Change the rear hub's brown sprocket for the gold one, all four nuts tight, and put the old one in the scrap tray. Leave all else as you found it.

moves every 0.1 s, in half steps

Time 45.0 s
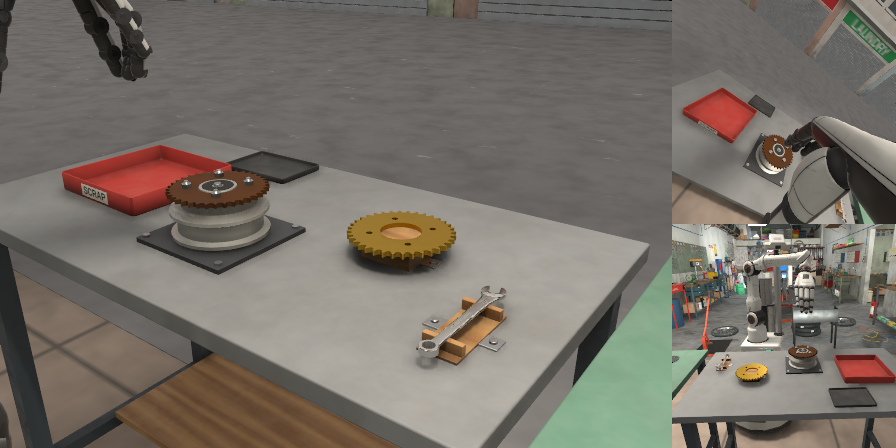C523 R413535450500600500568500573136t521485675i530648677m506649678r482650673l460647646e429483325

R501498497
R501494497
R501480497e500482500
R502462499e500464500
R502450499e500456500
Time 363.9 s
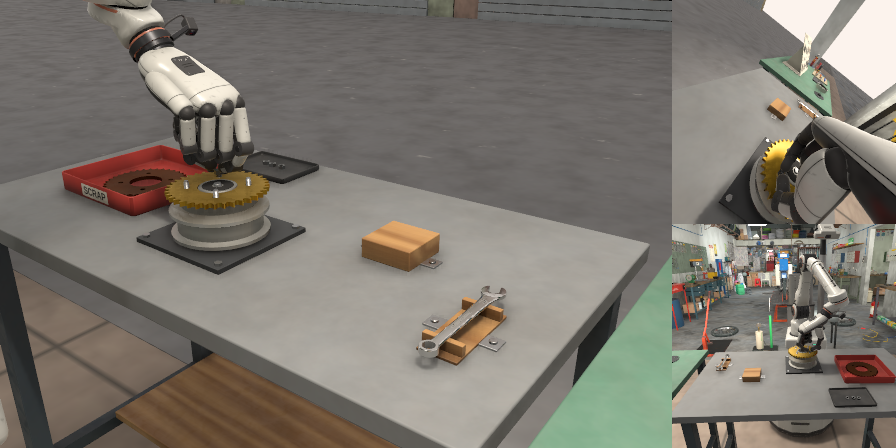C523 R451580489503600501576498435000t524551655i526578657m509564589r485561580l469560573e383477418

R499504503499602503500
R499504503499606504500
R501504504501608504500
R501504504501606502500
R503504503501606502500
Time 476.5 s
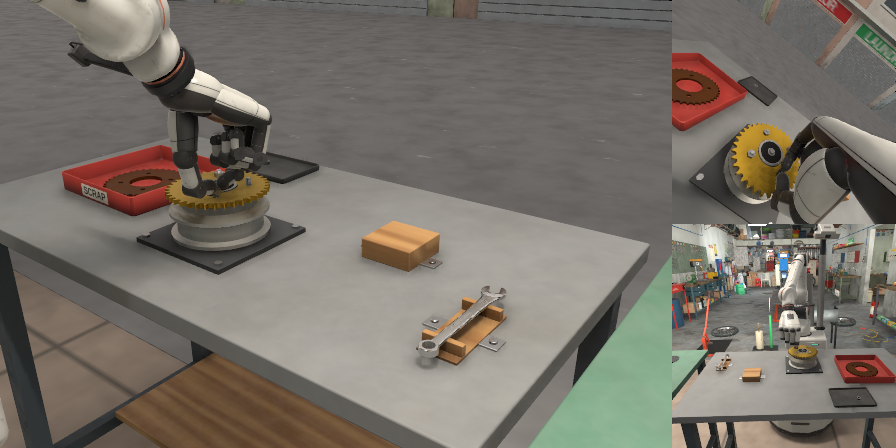C523 R456580467502600503560497580000t525553655i526580656m510564589r485560580l469559573e364470383

R499500498499526498500
R499500498499524498500
R499500498499522498500
R500500500499522498500
R500500500500522500500
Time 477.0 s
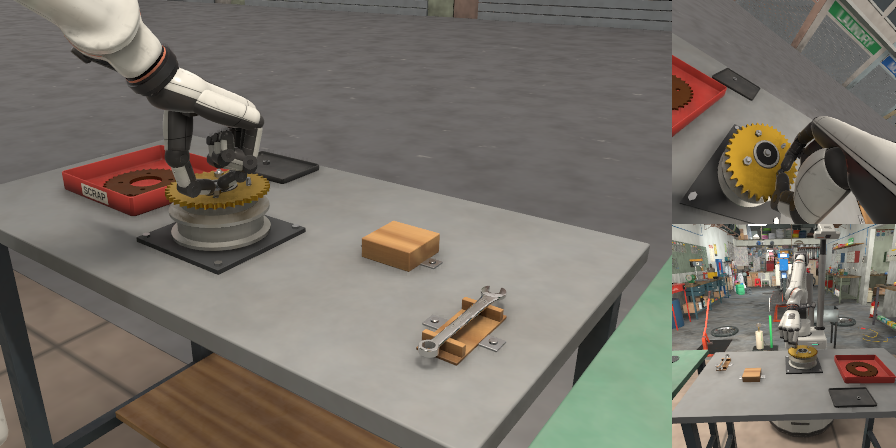C523 R456580467503600503575496566000t525552655i526580656m510564589r485560580l469559573e362470380

R500500500500522500500
R500500500500524500500
R499500498498528501500
R497500499498532501500
R497502499498536501500
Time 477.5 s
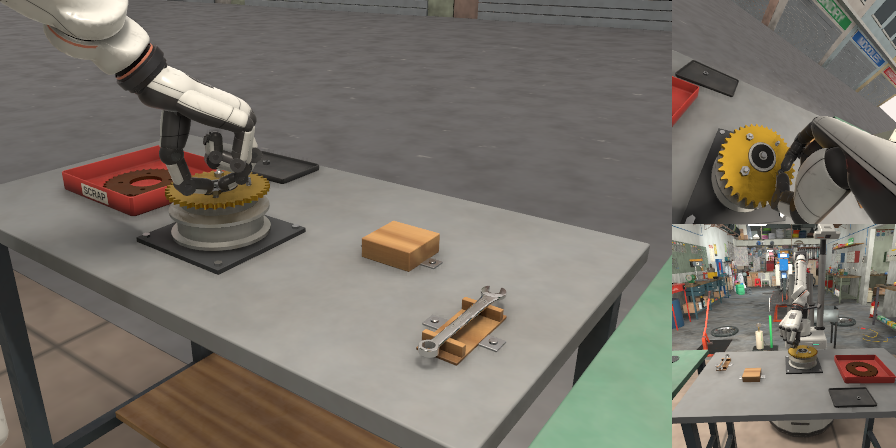C523 R455580467503600502591497542000t525553655i526580656m510564589r485560580l469559573e362470379

R499502498498546501500
R500500500498560501500
R498502501498572501500
R498502501498584501500
R498502501498594501500
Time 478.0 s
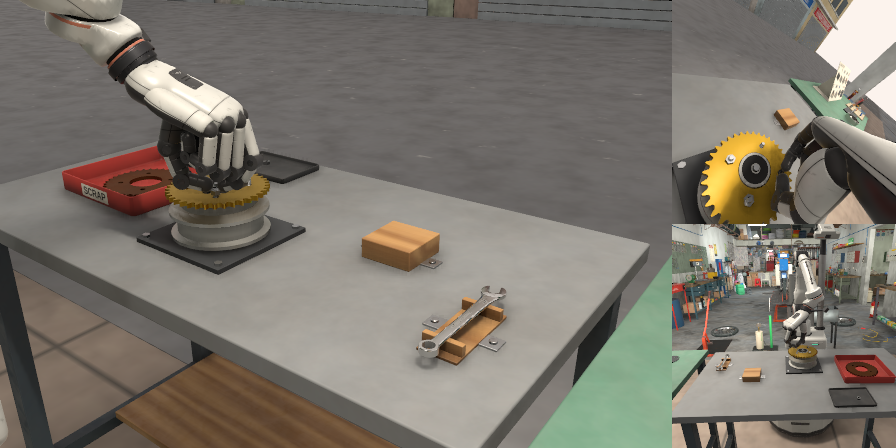C523 R454580466503600501597497478000t525552655i526579656m510564589r485560580l469559573e370470387

R498502501499598503500
R498502501499604503500
R498504501498606505500
R499504503498606505500i500498499r500501499l500501499
R499504503499606504500
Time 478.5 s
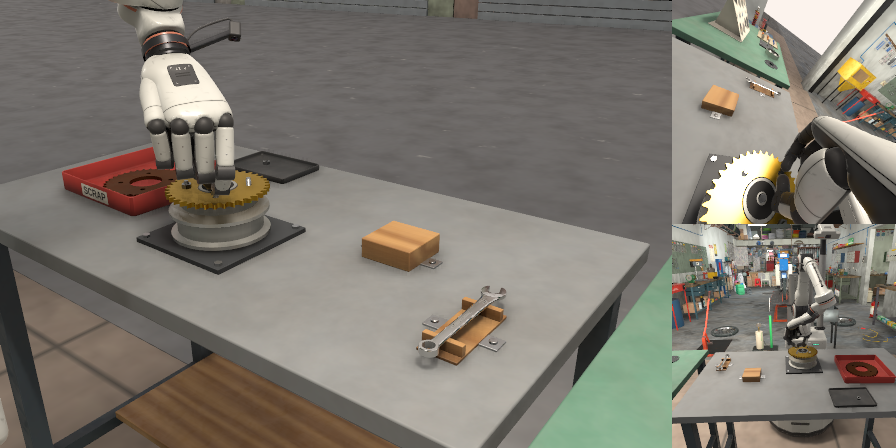C523 R453580467503600500545499411000t524551656i526579656m510564589r485561580l469559573e384476412

R499504503501608504500
R501504502501608504500t503507496
R501504502501606504500
R503504501503604503500
R502504499503604503500
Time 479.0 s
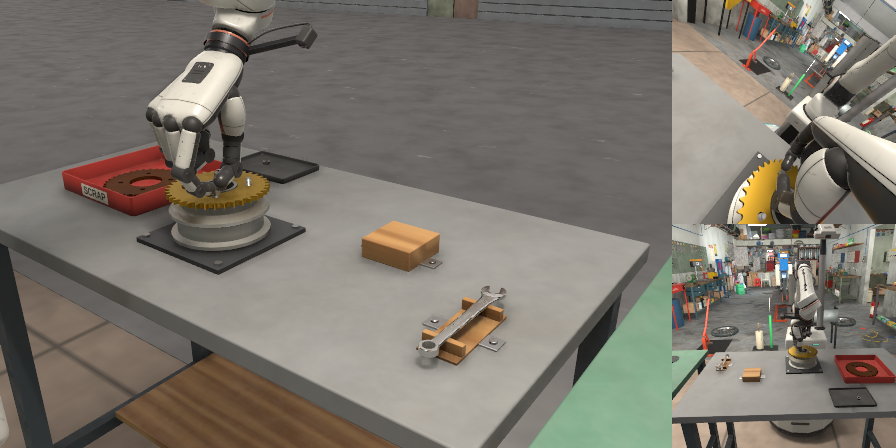C523 R453581468502600499440500420000t524552654i526580657m510564589r485561579l468560572e401486424

R502502499503600503500
R501502497505578502500
R501500497505550502500
R501500497505524502500
hold
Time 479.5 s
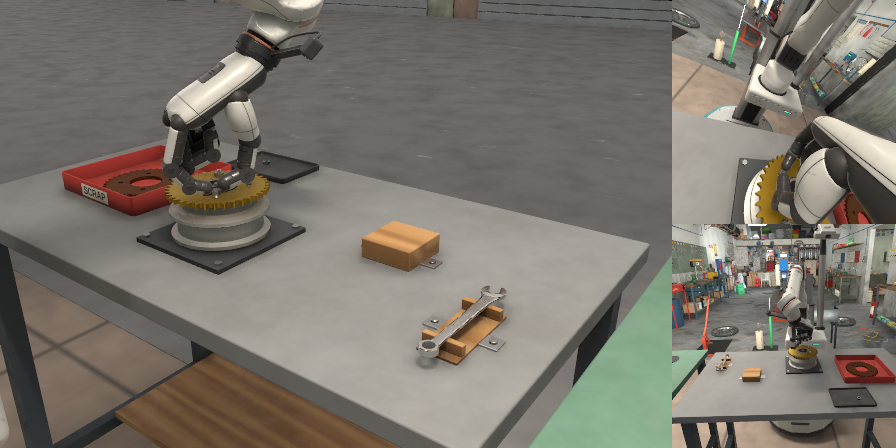C523 R454581468501600499408500460000t524552654i526581657m510564589r485561579l468560572e408487421

hold
Rt501503499i500497499
Rt500501500i500499500
Rt500499500i500501500
R499500498503498501500t500498500i500502500
Rt500497500i499503500
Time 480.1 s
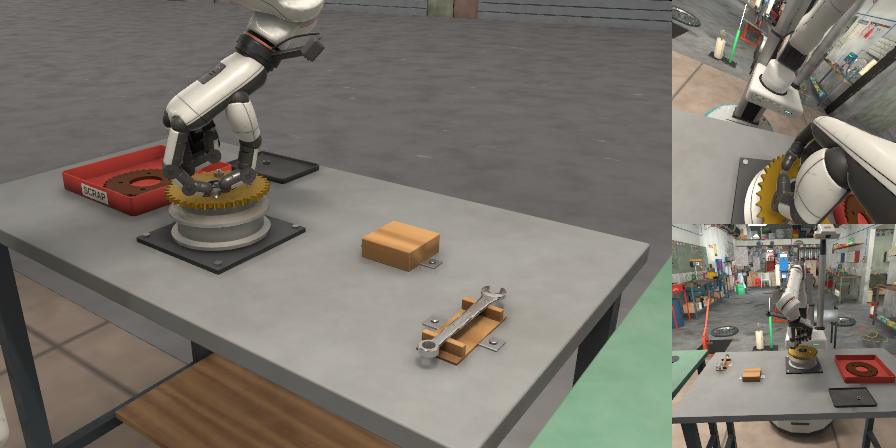C523 R454581468501600500409501460000t524552654i526581657m510564589r485561579l468560572e408487420

R497500499501496502500t500497500i499503500
R497498499500478500500t500496500i499505500m500499505r500498503l501498503
R497498499502456499500m500499508r500499505l500499505
R497498497502428499500m499499508r501495507l501498506
R497500497500406500500t501498501m499500509r500498508l502496505
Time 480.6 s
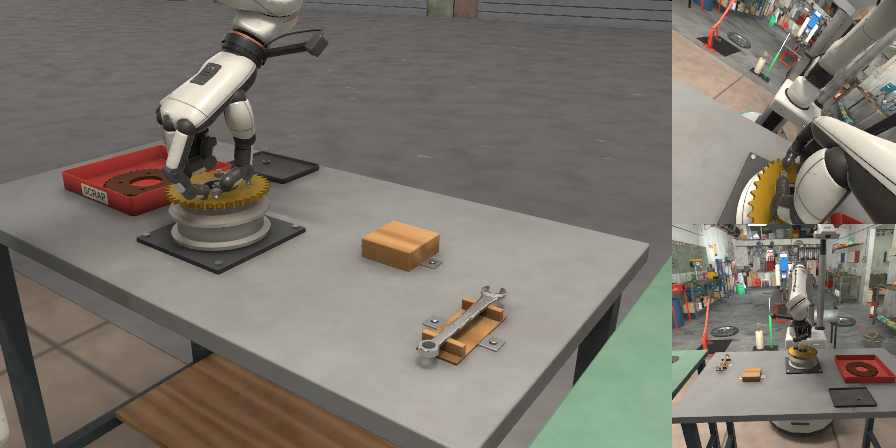C523 R454581468500600502433502425007t524547654i525588657m509563597r486557585l469558577e405487422

R497498497497394499500m500500503r500500506l502497505
R499498496497392499500m500500503r500501505l501499505
R499498496497392499500m500500503r500500503l500501504
R499498496499392498500m500499505r500500503l500500503
R501496496499394498500m500500503r500499502
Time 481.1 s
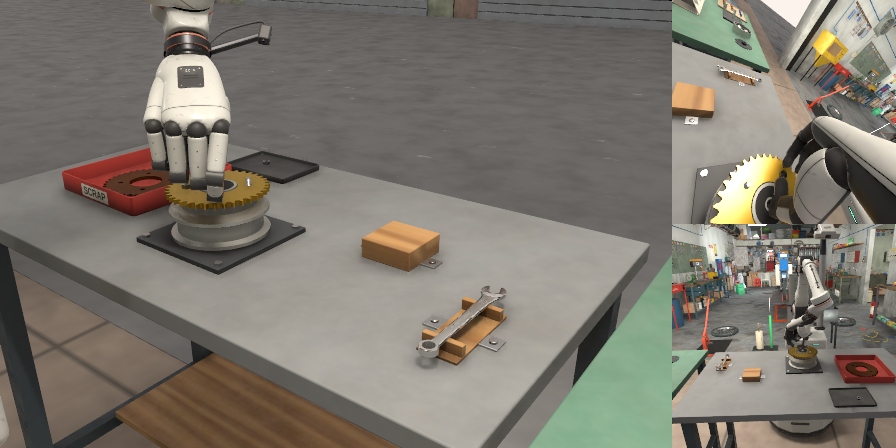C523 R454581467499600501529502404008t525545655i525588657m509562604r486558593l469556584e390479418

R501496496499392498500m500500502
R501496496499394498500r500500501
R501496496501394497500
R501498497501398497500
R501498497502404499500
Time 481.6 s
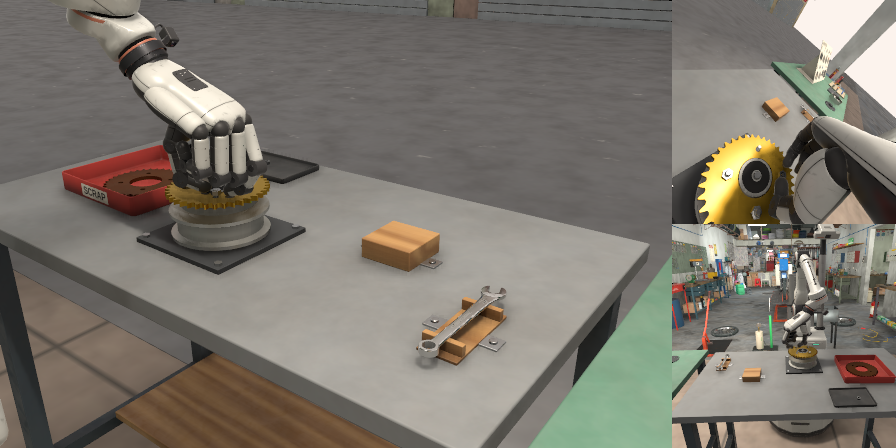C523 R454581467499600499596501472008t525545655i525588657m509562605r486557594l469555584e374471395

R499496498504412499500
R499496498504422499500
R499498498504430499500
R502498499504440499500
R502496499504452499500
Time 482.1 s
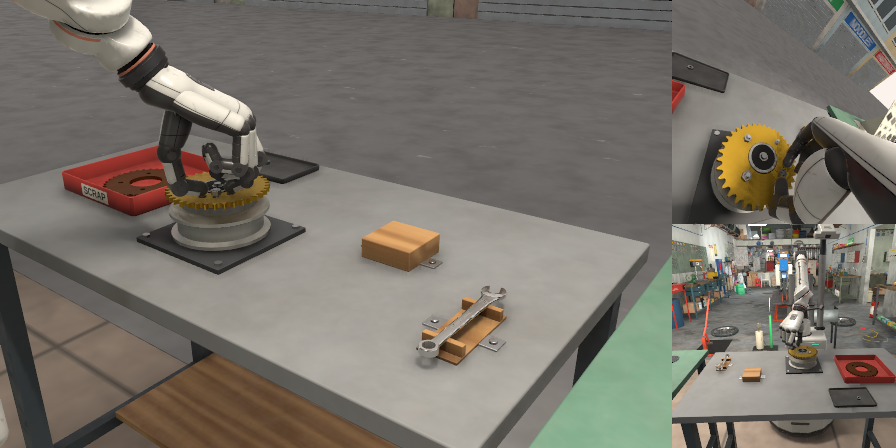C523 R455581467500600499593501538008t525545655i525588657m509562605r486557594l469555584e365470382

R502496499504460499500
R502496499502464499500
R501498497502468499500
R502498499503472501500
R502498499503472501500
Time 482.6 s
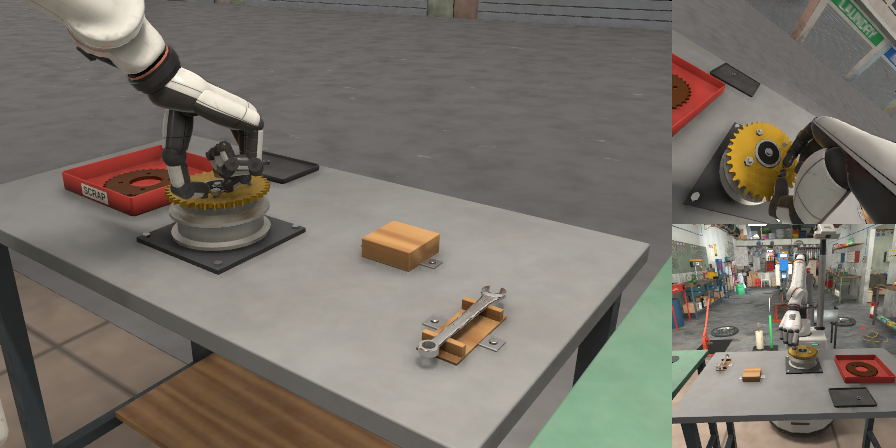C523 R455581467500600499576500565008t525545655i525588657m509562605r486557594l469555584e363470381

R502498499502472499500
R502498499502472499500
R502498499503470501500
R502500499503468501500
R500500500501462502500
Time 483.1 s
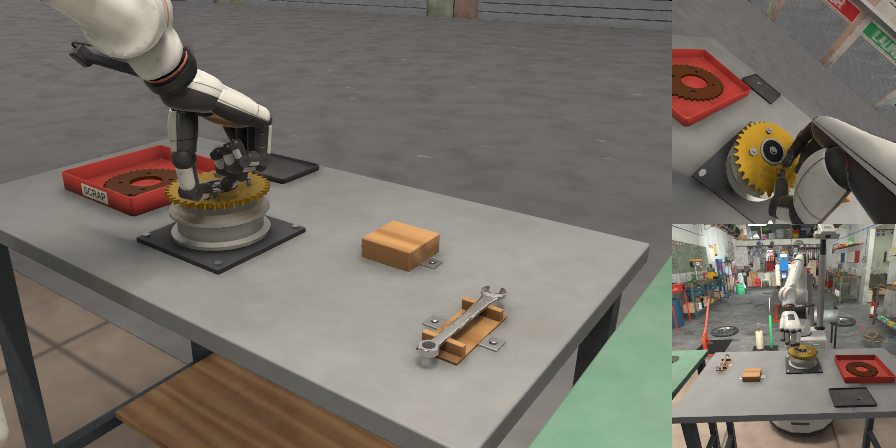C523 R456581467501600500553500585008t525545655i525588657m509562605r486557594l469555584e366470383

R499500503501456502500
R501498502501450502500
R503498501503442501500
R501498502503436501500
R499500503501424502500
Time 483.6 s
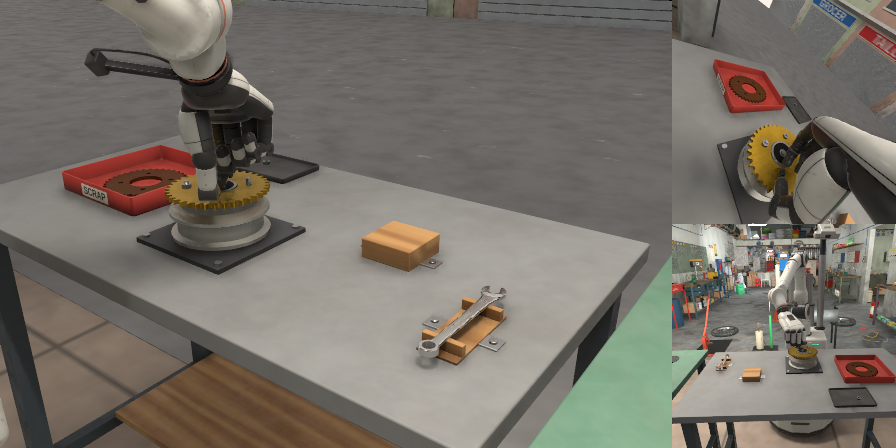C523 R456581468502600500501500600008t525545655i525588657m509562605r486557594l469555584e376470389

R498500501499414504500
R500502500498404505500
R500502500497400503500
R498502501497414503500
R498500501498438505500
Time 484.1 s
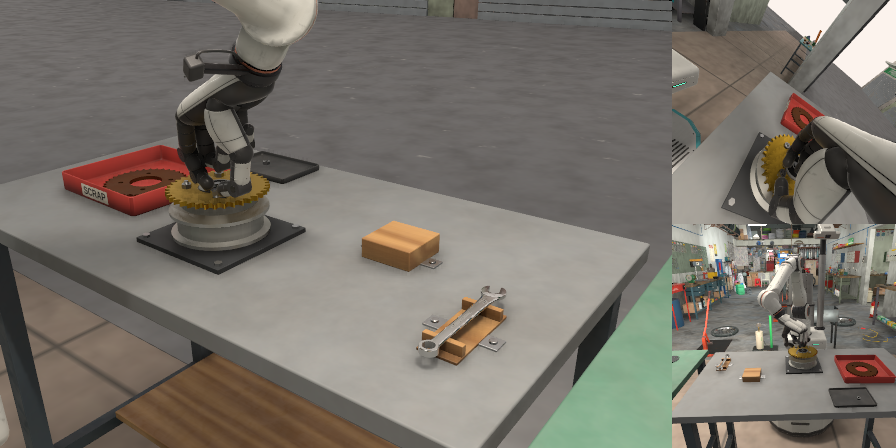C523 R455581468503600501430501571008t525545655i525588657m509562605r486557594l469555584e397476401

R497500499498466505500
hold
hold
R499500498
hold
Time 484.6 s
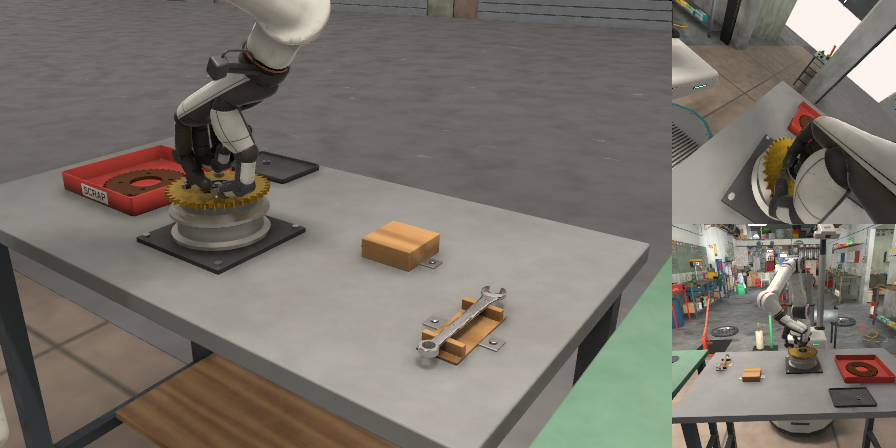C523 R455581468501600501420500560008t525545655i525588657m509562605r486557594l469555584e402478404

hold
R497498499
R497500499
R497500499
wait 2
R497500499t500505500i501494500
R497502499
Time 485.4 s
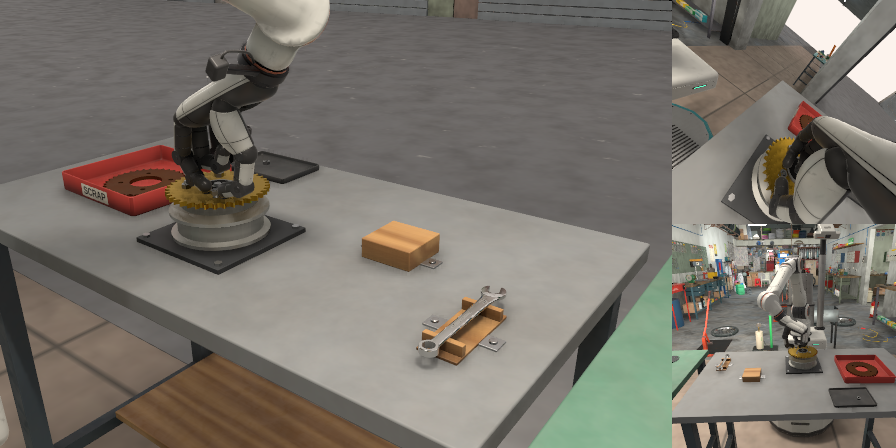C523 R455582468500600500420500560004t525548655i525585657m509562605r486557594l469555584e402478404

Ri501494500
R499500498500502500500t500499499i501494499
Ri501494499
R499498498500504500500t500499499i500499499
R501498497500520500500t500502499i500498498m500500499r500500498l501500499
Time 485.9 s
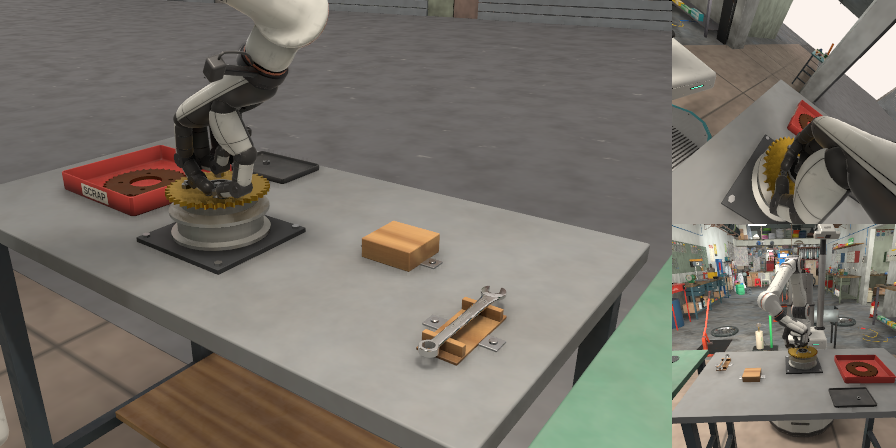C523 R455582469500600500422500563002t525548654i526580657m509562605r486557594l470555584e401478404

R501498497502540499500t500505498i500496497m500499495r500500496l501501496
R501498496501566497500t501506498i501495497r500500496
R502498495501588497500i501494498m500500495r500500496l501501496
R502496495501594497500m500500495r500500496l501501496
R500496494501590497500r500500496
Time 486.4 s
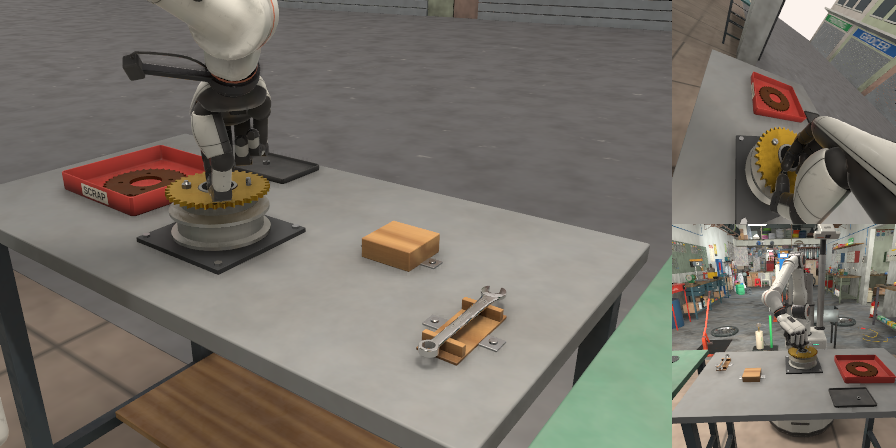C523 R455582468499600499482501598000t525550654i526580657m509561597r486557587l470557578e387472395

R500496494503582497500m500500496r500501496l500501497
R500498494503574497500m500500496r499501496l500501497
R498498494501564496500
R499498496501556496500t500504499m500500496r499501496l500501497
R499498496501548496500i501494497m500501497l500501497
